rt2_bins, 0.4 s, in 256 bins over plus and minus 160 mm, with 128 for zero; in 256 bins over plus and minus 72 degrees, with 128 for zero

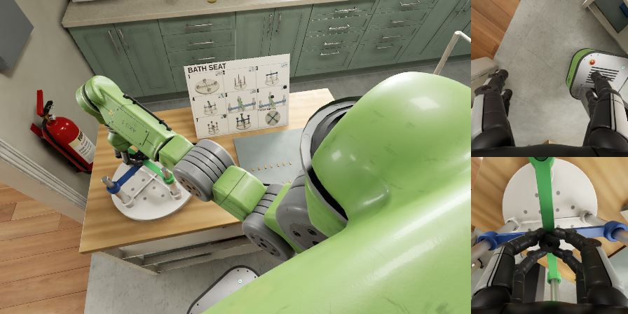R 593 -64 1017, 0 0 -100, 20 -98 0, 10, tips 19 -13 145, 18 13 146, -18 11 145, -18 -11 145. L 174 461 735, 0 0 -100, 14 -99 0, 126, tips 18 74 147, 18 -74 147, -18 -74 147, -18 74 147. Base. Head -40 57. Camera 86 -44 1639, 41 -35 -84, -64 -76 0

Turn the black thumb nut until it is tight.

0 128 128 127 128 128 80 255 128 129 128 128 127 127 128 127 127 128 129 127 128 128 128 128 128 128 0 128 128 128 128 128 128 128 128 128 128 128 128 128 128 128 128 128
